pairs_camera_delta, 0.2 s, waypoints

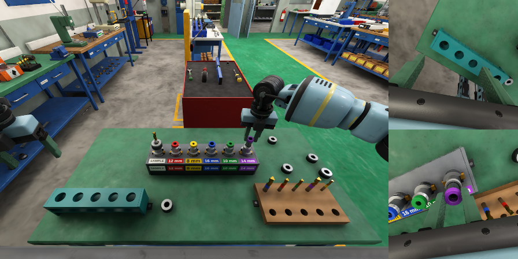R 222 33 597, 0 74 68, 99 12 -12, 27. L -439 78 421, -1 74 67, 94 -23 26, 90. Base. Head 0 42. Camera 600, 0 -74 -67

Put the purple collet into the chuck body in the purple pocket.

R: position x=+0 y=+11 z=+10 grip=-8 | L: position x=+0 y=+0 z=+0 | base forward=+0 left=+0 turn_left=+0.0
